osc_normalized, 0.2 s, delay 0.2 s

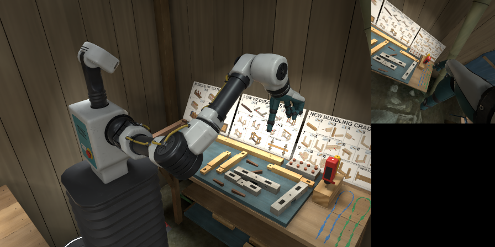R 337 -565 549, 0 0 -100, 100 0 0, 96, tips 15 -12 123, 24 105 124, 6 106 125, -10 40 66, -21 39 60. Base. Camera -352 -971 960, 54 70 -47, 77 -64 -7

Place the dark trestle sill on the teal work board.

[-0.001, 0.003, 0.002, 0.000, 0.000, 0.000, -1.00, 0.000, 0.000, 0.000, 0.000, 0.000, 0.000, 0.000, 0.000, 0.000, 0.000, 0.000, 0.000, 0.000, 0.000, 0.000, 0.044, 0.009, 0.150]
